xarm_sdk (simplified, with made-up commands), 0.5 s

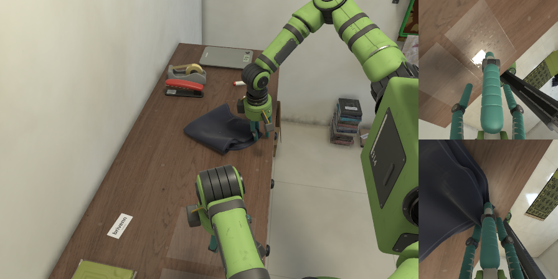R 366 -369 19, -15 -13 -98, -53 -82 19, 34. L 420 105 132, 0 -34 -94, -21 -92 33, 75. Camera 371 559 769, 13 -75 -65, -98 -18 1
right.set_servo_cartesian([366.3, -368.8, 18.9, 169.2, 2.9, -33.5])
right.set_gripper_position(279)
left.set_servo_cartesian([420.3, 105.5, 132.0, 160.4, -4.1, -11.2])
left.set_gripper_position(625)

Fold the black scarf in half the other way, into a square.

right.set_servo_cartesian([359.6, -375.1, 18.2, 169.3, -1.0, -36.0])
right.set_gripper_position(410)
left.set_servo_cartesian([420.5, 105.3, 131.8, 160.4, -4.0, -11.2])
